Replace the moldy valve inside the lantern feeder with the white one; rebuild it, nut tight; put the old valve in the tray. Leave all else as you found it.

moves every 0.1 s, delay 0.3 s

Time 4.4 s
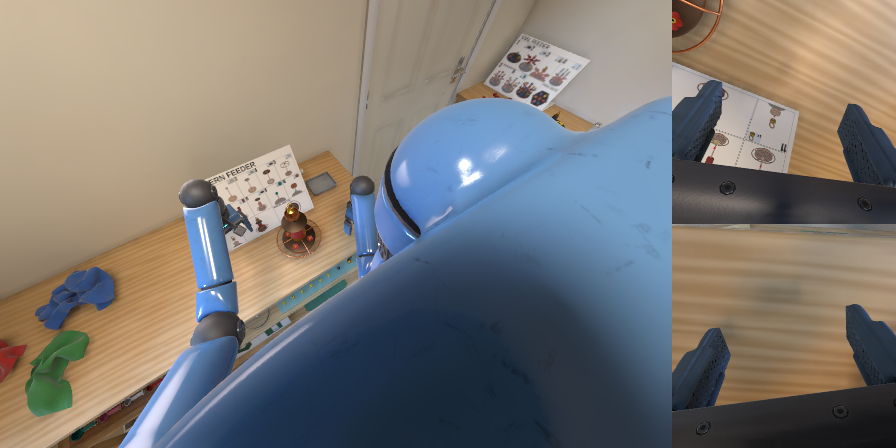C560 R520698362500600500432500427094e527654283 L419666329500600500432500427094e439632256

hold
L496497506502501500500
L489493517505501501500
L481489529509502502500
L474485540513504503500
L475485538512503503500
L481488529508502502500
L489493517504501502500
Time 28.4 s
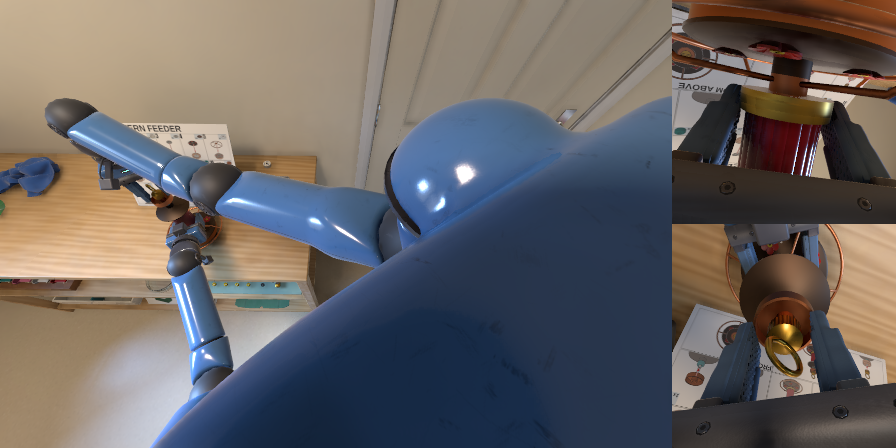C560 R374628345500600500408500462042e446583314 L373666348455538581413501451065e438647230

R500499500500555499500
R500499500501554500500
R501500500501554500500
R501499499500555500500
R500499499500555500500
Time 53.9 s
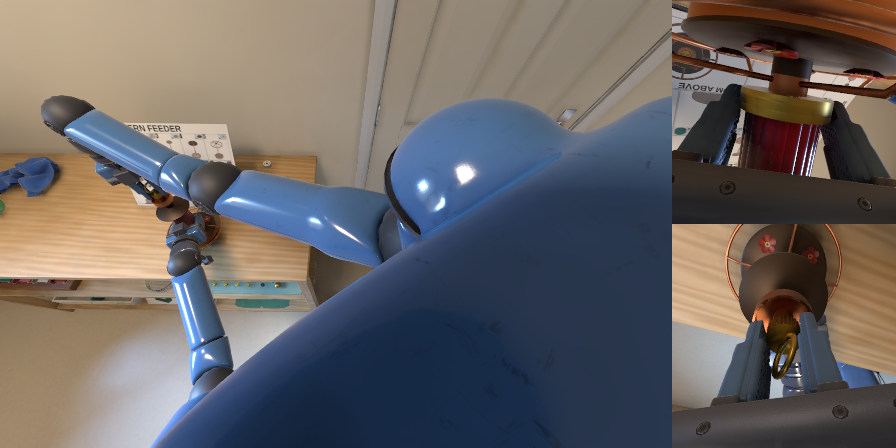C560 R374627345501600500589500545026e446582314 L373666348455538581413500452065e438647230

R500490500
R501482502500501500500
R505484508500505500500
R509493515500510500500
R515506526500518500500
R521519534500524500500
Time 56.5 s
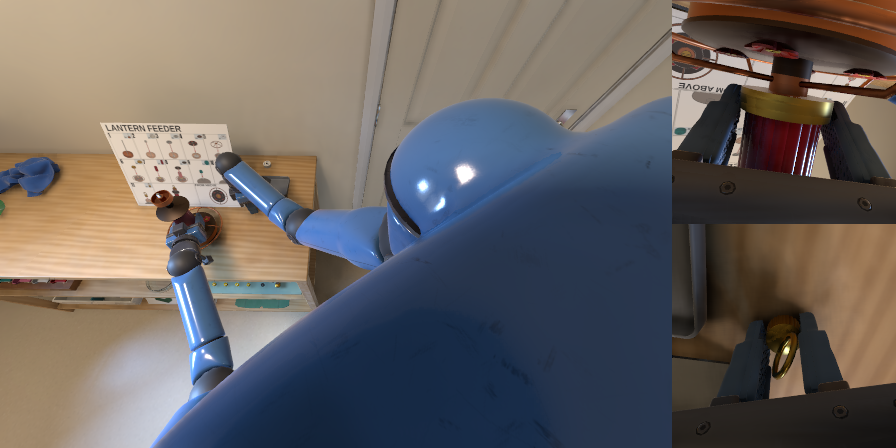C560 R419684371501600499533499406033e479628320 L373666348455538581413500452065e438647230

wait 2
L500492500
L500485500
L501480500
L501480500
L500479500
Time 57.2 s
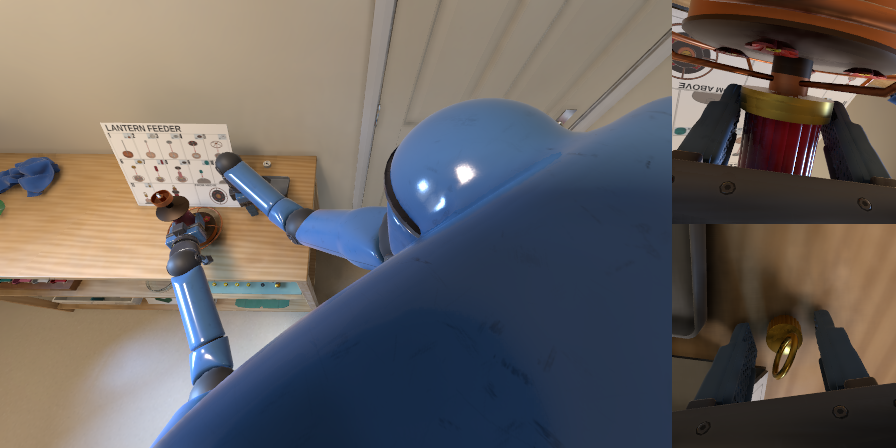C560 R419684371501600499533499406048e479628320 L373665348455538581413500452065e438647230

L500479499
L500480499
L500480500
L500480500
L501480500
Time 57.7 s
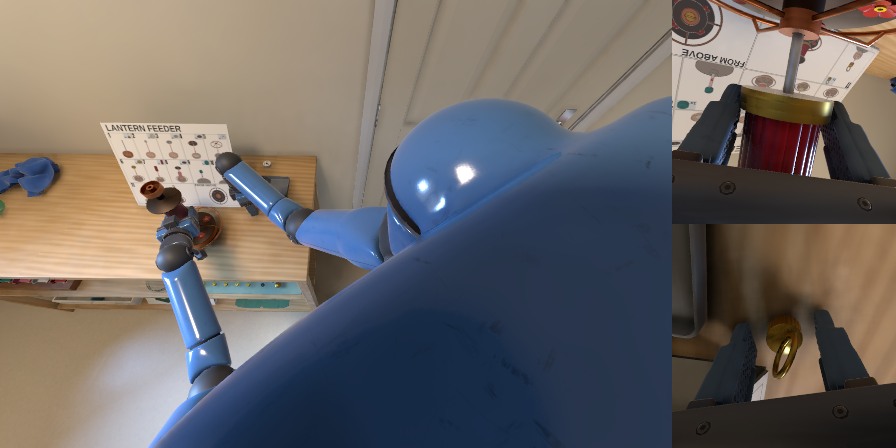C560 R419684371501600499533499406048e479628320 L373655348455538581413501452065e437647231

L501479500
L500478499
L500473499
L500468500
L501467500
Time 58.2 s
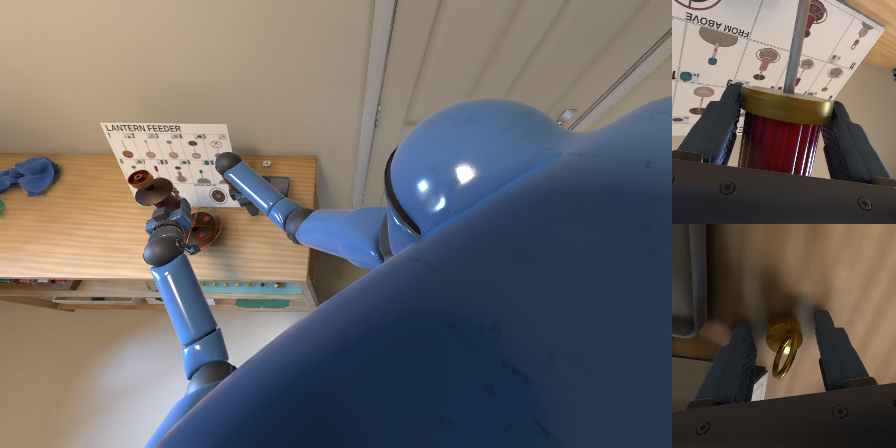C560 R419684371501600499533499406048e479628320 L373644348455538581413501451065e436645233

L501467500
L500467500
R501497500 L499470499
R501487500 L495479497
R500475499501500501500 L488487496
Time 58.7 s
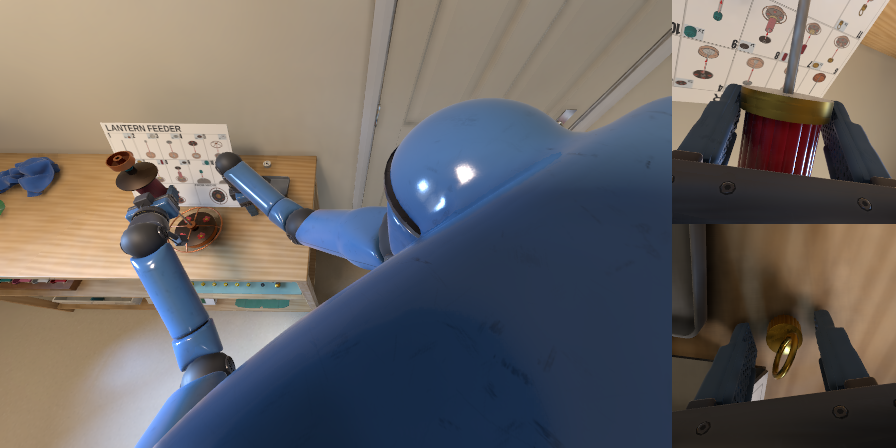C560 R419684371501600499533499406048e479628320 L373628348455538581413501451065e433643238

R500469499 L479492493
R499470498501502500494 L471494489
R492477493503507503500 L466496487
R483485485505512507500 L464498487
R473490475508520511500 L463498486
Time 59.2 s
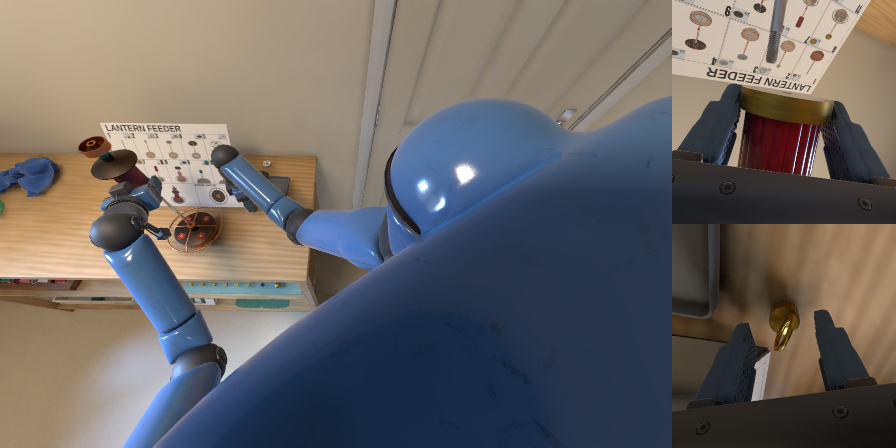C560 R419675371499600500533500406048e479628320 L367618346455538581413500451065e428640241

R465492469510527515500 L464498486500501501500
R462492466509529518500 L465498486500503501500
R462490465508529521500 L465497486501504500500
R462489467506529524500 L467497487501504500500
R462489469504529526500 L471497489500504500500
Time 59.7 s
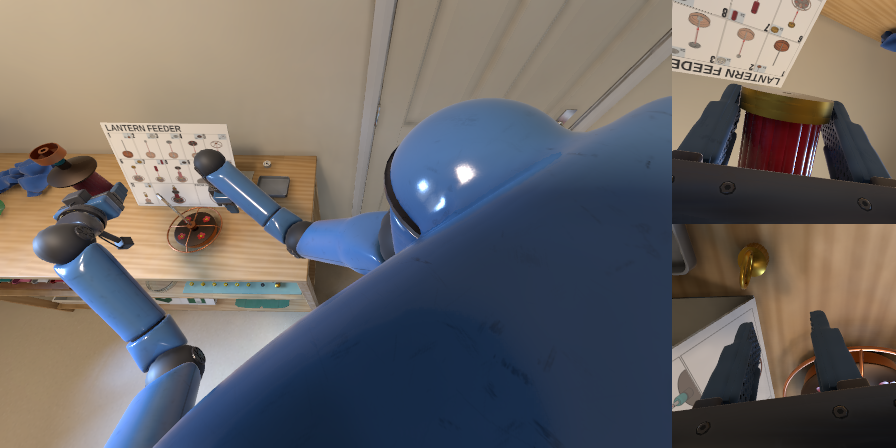C560 R410667363488599512508513401042e480633310 L349617340456538581412500452065e419636239

R463489474503527526500 L478497492
R465491479502524525500 L485497494
R473498489501517519500 L493498497
R483504497500510511500 L499499499
R492503501500504505500
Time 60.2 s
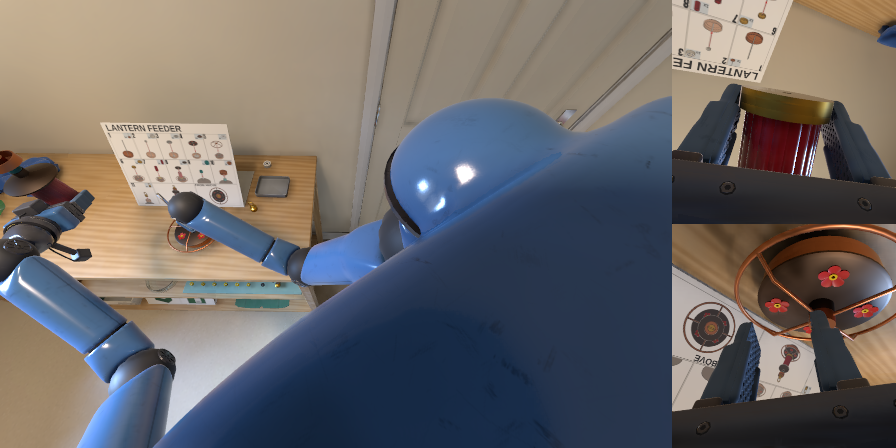C560 R386661344460582540444512418042e481639295 L330617333462538584409500459065e408631238

R498501501
hold
hold
hold
hold
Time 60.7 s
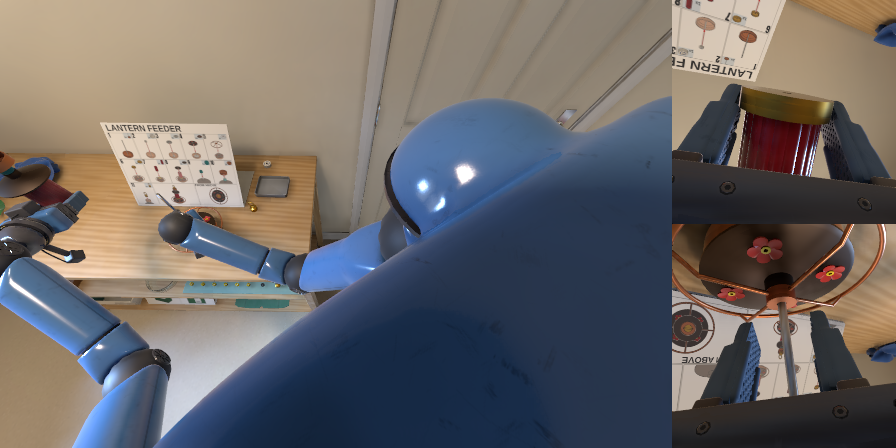C560 R377661342452573549429500430042e480639292 L328617332462538584409500458065e407630238

hold
L501498499
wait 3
R497505503
R494511506
R492515509
R491515510
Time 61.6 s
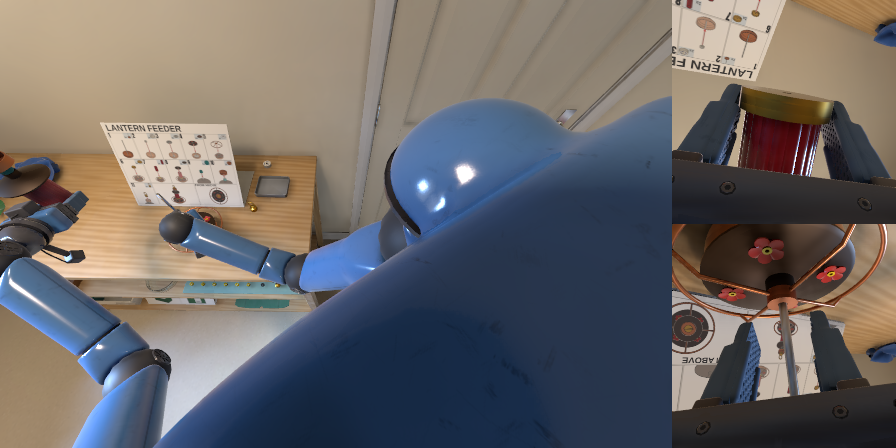C560 R377661342452573549429500430042e480639292 L328616332462538584409500458065e407630238

R492511508
R495507505
R498503502500500501500
hold
hold
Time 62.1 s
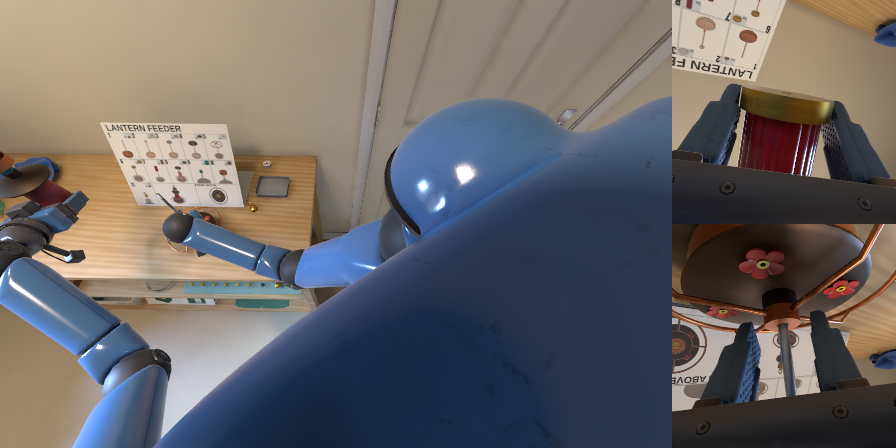C560 R373669346452573549429500430042e477637294 L328616332462538584409500458065e407630238

R501499500500500500474
hold
hold
hold
hold
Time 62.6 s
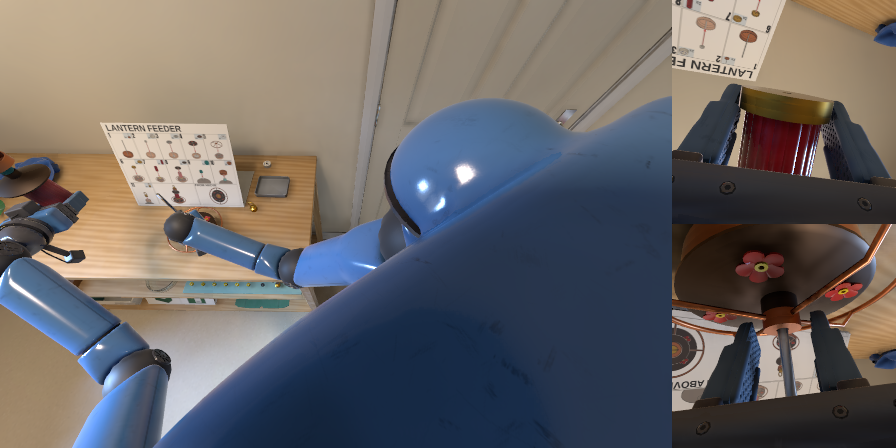C560 R372670347452573549429500430042e476636295 L328616332462538584409500458065e407630238

hold
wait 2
R500487499
R500474499
R500460500
R501451500
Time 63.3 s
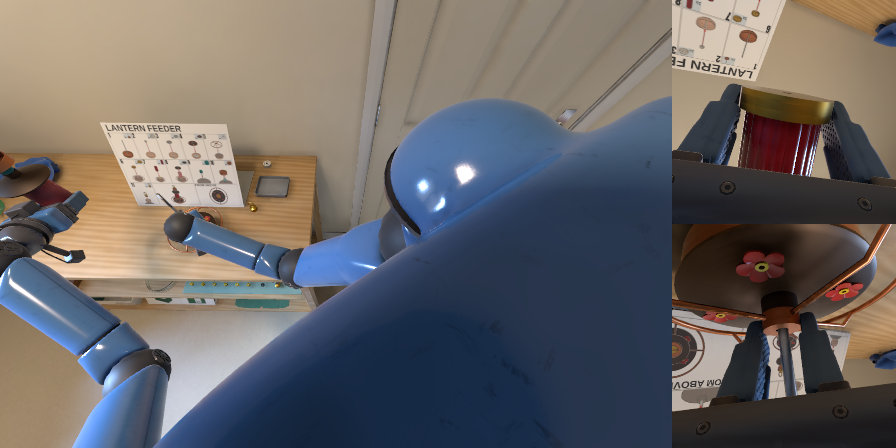C560 R372670347452573549429500430027e477636295 L328616332462538584409500458065e407630238

R501447500
R501447500
R500446500
R500447500
R501447499
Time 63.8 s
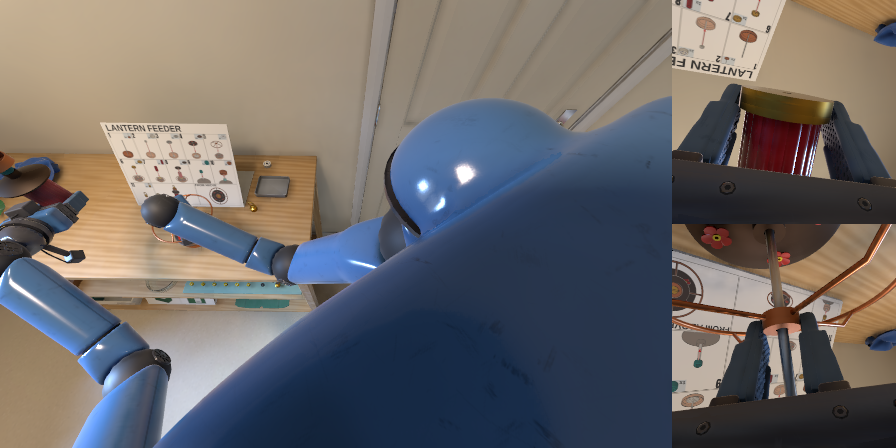C560 R372648347452573548429500430027e472633296 L328616332462538584409500458065e407630238

R502450499
R506463500
R513477500
R526488500
R538494500
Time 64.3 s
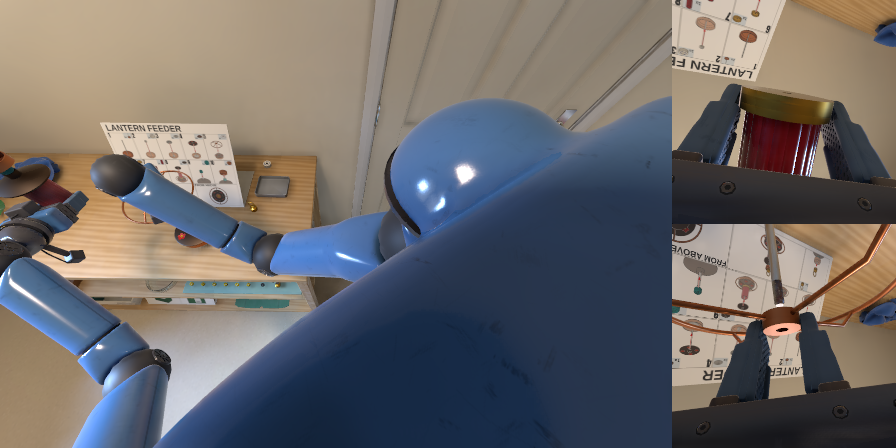C560 R373622347452573549429500430027e463623299 L328616332462538584409500458065e407630238

R546502500500499500500
R550509500
R549516500
R547522500
R543528500500499500500
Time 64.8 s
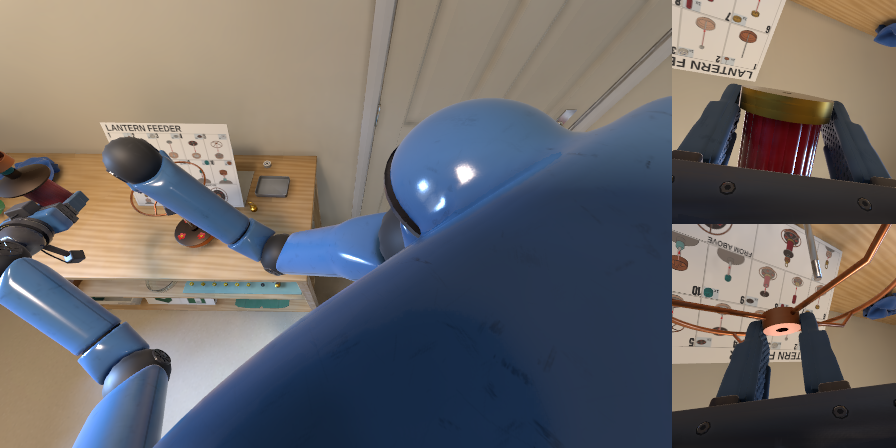C560 R388613347451573548429500429027e469628300 L328616332462538584409500458065e407630238

R540533500
R536538500500499499500
R532541500500498499500
R532541501
R533540501500498500500
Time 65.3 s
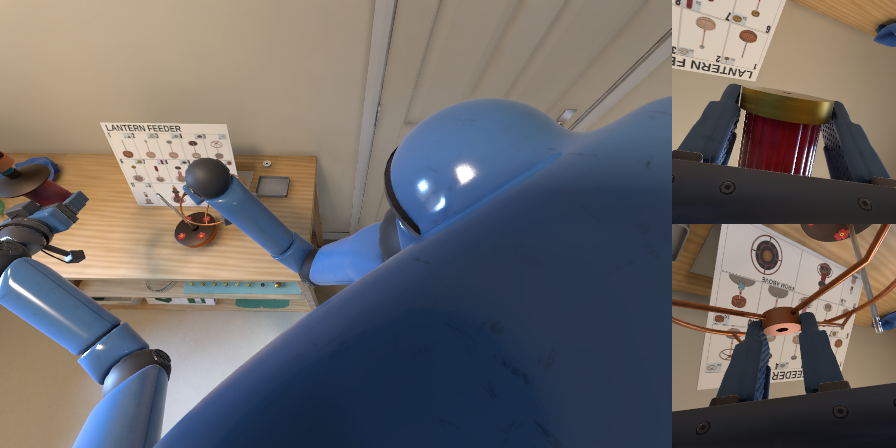C560 R413626347450573548430499428027e490643296 L328616332462538584409500458065e407630238

R534539501500498500500
R534538502500498500500
R532539502500498500500
R527541501500498500500
R519543501
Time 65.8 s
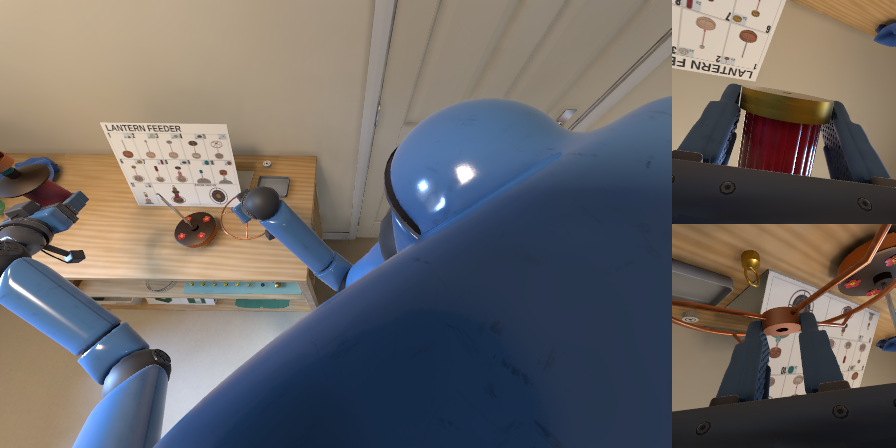C560 R431649348449573546433500426027e516653286 L328616332462538584409500458065e407630238

R512542500
R506533500
R502522500500500500515
R501510499
R501502499
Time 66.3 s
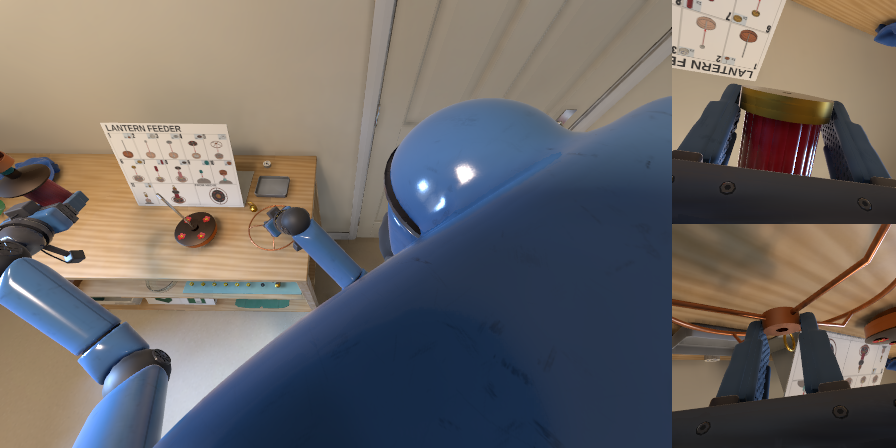C560 R443672349448573544435500424027e533654274 L328616332462538584409500458065e407630238

hold
hold
hold
hold
hold
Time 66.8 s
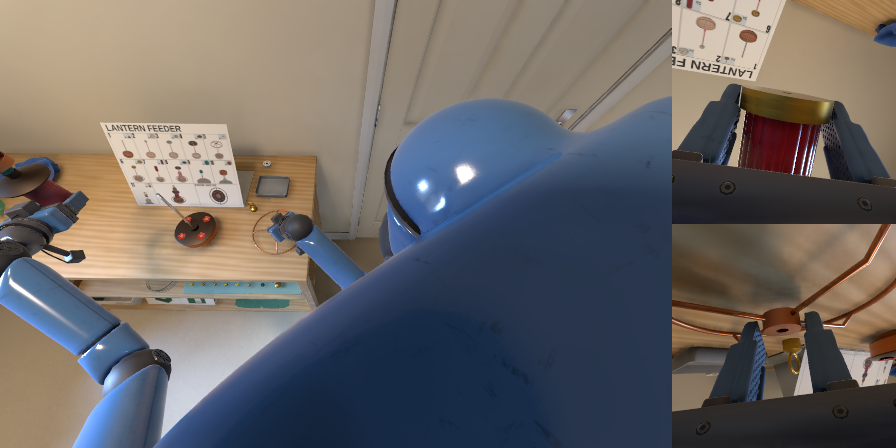C560 R444678349448573544435500424041e534653273 L328616332462538584409500458065e407630238

R505493496
R508487492
R501486491500499500500
R488488493
R470488494500498500500
R455488494500496500500
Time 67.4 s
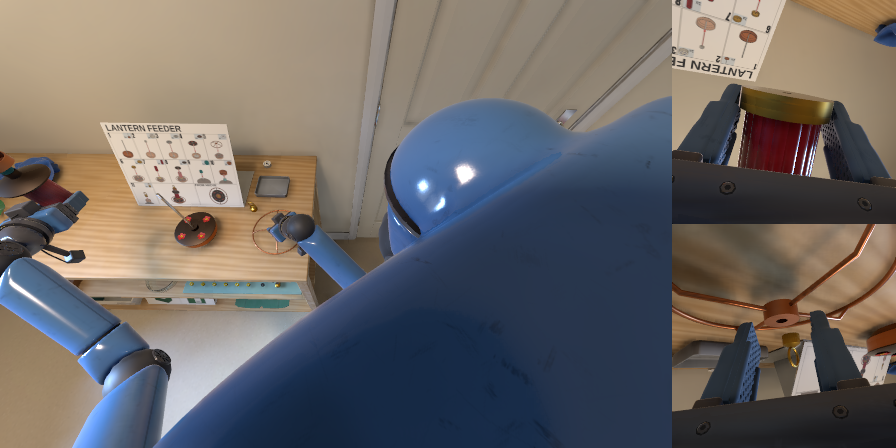C560 R446675347448573544435500424042e536653272 L328616332462538584409500458065e407630238

R447489494500495500500
R445490494500495500500
R445488495500494500500
R446488495500492500500
R446487496500490500500
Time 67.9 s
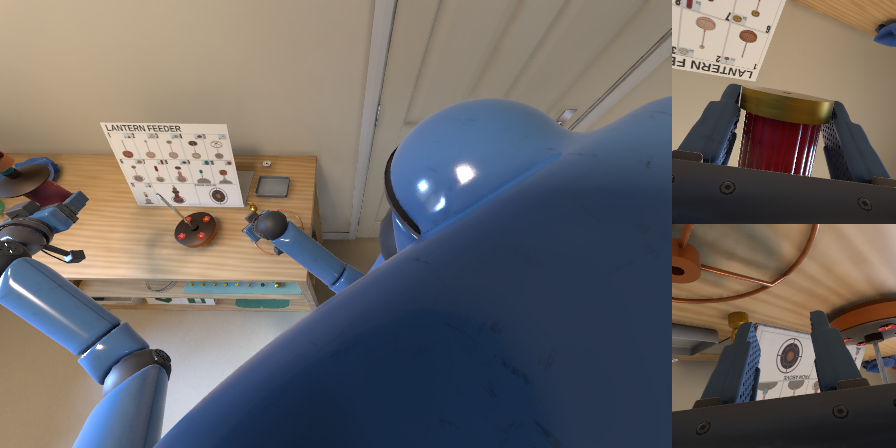C560 R424668343445573541440500420042e524654281 L328616332462538584409500458065e407630238

R446487498500488501500
R448491501500490501500
R451497502500493501500
R462503503500495501500
R476507504
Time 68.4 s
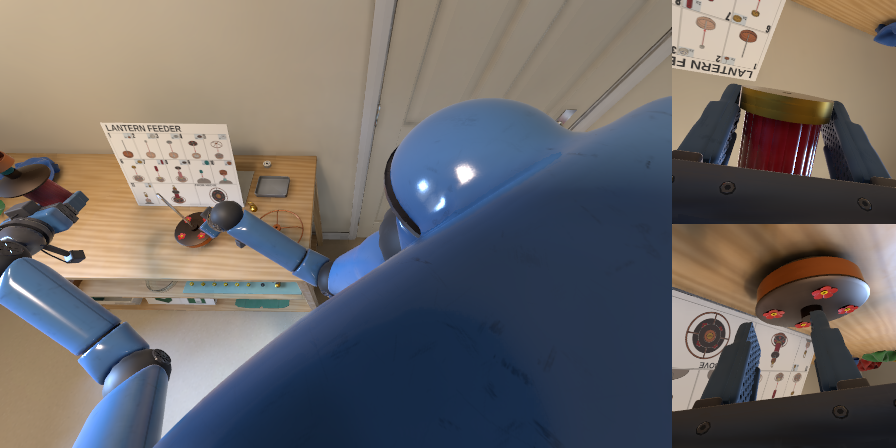C560 R394662342439573531455500411042e500648291 L328616332461538584409500458065e407630238

R490506502500499500500
hold
R501499500
hold
R500501501
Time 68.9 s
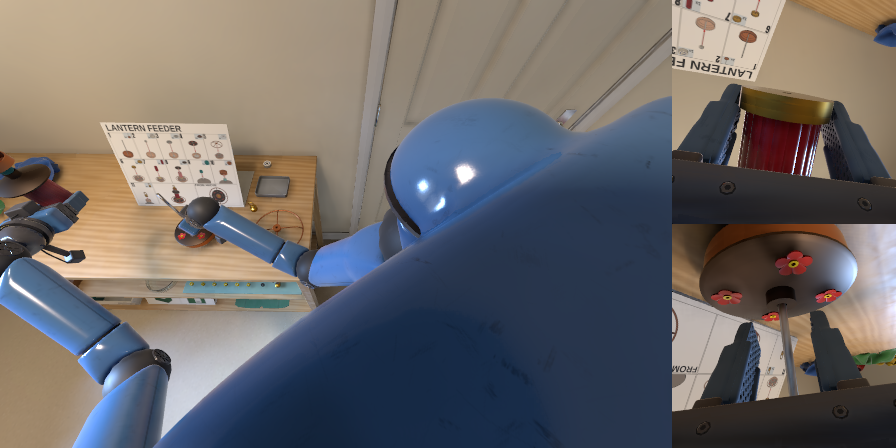C560 R379664343438573527460500408042e487642296 L328616332462538584409500458065e407630238

R496506502
R492510503
R489513505
R488514505
R490512504
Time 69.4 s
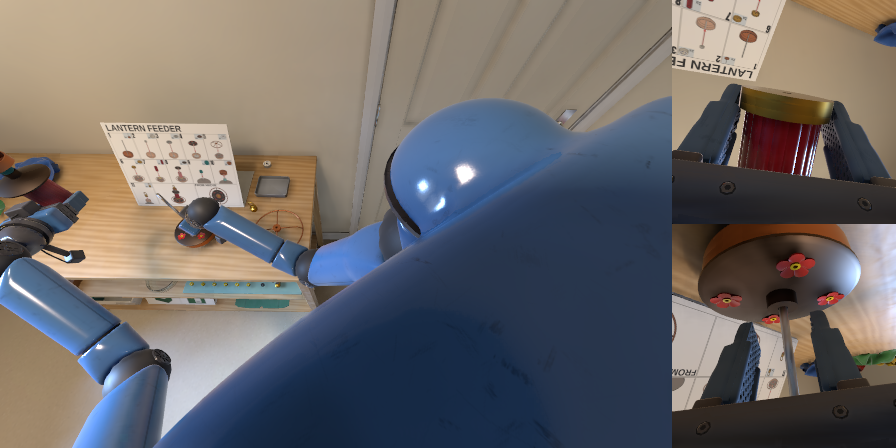C560 R377666344437573527460500408042e486642297 L328616332462538584409500458065e407630238

R493507503
R497503501
hold
R501499500
R501499500500500500474
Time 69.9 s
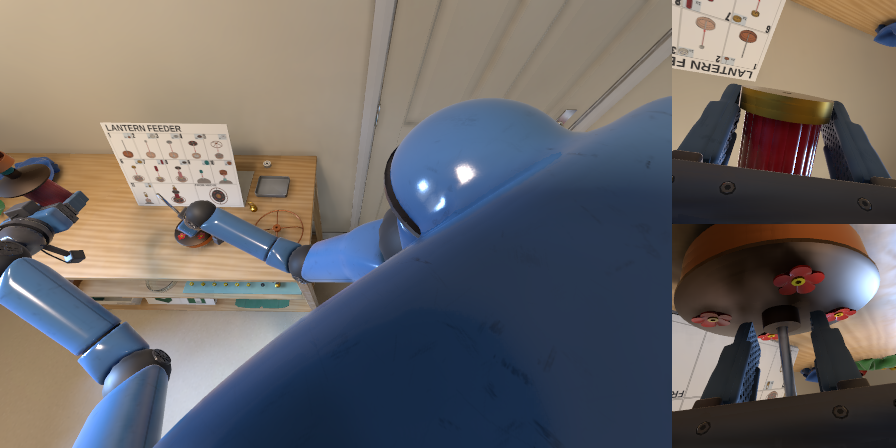C560 R372672346437573527460500408042e482639298 L328616332462538584409500458065e407630238

hold
hold
hold
hold
hold
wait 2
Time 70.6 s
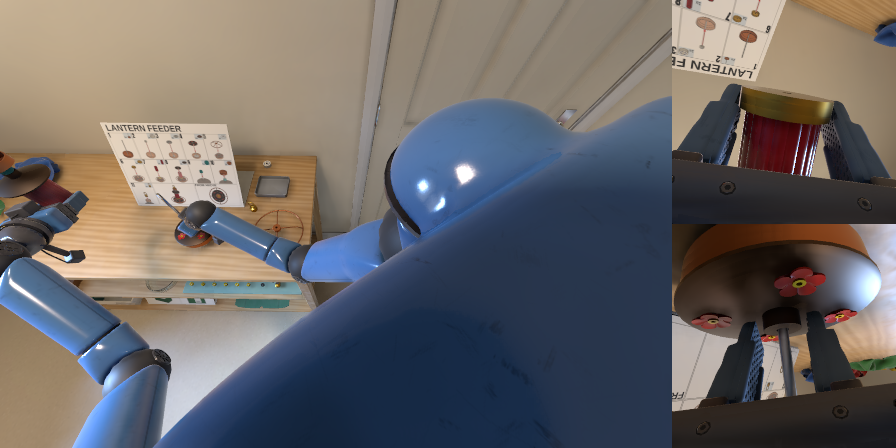C560 R372673346437573527460500408029e482639298 L328616332462538584409500458065e407630238

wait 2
R501488499
R501474499
R500460500
R500450500
R501446500
